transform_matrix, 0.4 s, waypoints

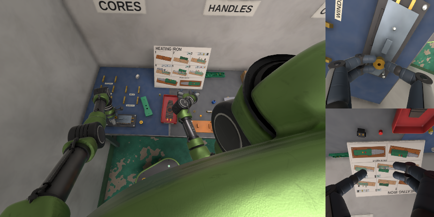R 477 -430 150, 72 -39 -57, 46 89 -3, 53, tips 0 -36 133, 12 35 134, -12 35 134. L 575 80 47, 5 -2 -100, -97 24 -5, 16, tips 0 17 129, 12 -16 130, -12 -16 130. Base. Head -28 63. Camera 89 -30 945, 39 -21 -89, -48 -88 0
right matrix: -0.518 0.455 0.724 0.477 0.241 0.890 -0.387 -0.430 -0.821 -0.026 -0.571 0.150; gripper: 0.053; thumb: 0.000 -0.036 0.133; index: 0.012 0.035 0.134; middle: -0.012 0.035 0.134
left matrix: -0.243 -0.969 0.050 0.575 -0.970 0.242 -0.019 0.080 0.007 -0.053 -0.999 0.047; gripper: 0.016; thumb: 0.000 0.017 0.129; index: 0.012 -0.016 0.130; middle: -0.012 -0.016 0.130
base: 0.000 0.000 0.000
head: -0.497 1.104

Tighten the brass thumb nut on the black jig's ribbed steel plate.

right matrix: -0.518 0.455 0.724 0.476 0.241 0.890 -0.387 -0.430 -0.821 -0.026 -0.571 0.150; index: 0.012 0.034 0.134; middle: -0.012 0.035 0.133
left matrix: -0.961 -0.275 0.007 0.575 -0.275 0.960 -0.040 0.080 0.004 -0.041 -0.999 0.047; gripper: 0.001; thumb: 0.000 0.010 0.126; index: 0.012 -0.012 0.129; middle: -0.012 -0.013 0.129
